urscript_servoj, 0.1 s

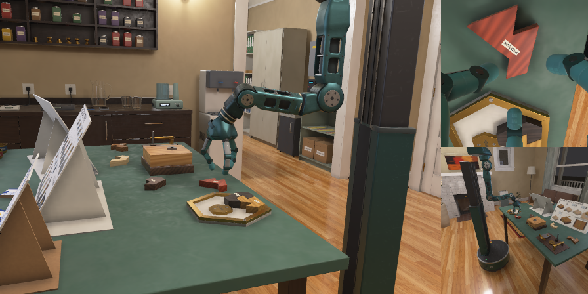R joints -12 -8 106 -16 -61 -154, 396 39 79, 0 0 -100, -98 18 0, 62, tips 0 -27 153, 39 22 153, -40 23 154. Torso joints 837. Base. Camera 359 1231 386, 3 -98 -20, -100 -4 3
servoj([-0.2064, -0.1409, 1.8462, -0.2842, -1.0594, -2.6946])
rq_move(148)
set_thumb([0.000, -0.027, 0.153])
set_index([0.039, 0.022, 0.153])
set_middle([-0.040, 0.023, 0.154])
set_torso([0.837])
set_base([0.000, 0.000, 0.0000])

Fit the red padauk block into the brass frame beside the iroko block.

rq_move(162)
set_index([0.037, 0.021, 0.153])
set_middle([-0.030, 0.017, 0.154])
set_base([0.000, 0.000, -0.0005])
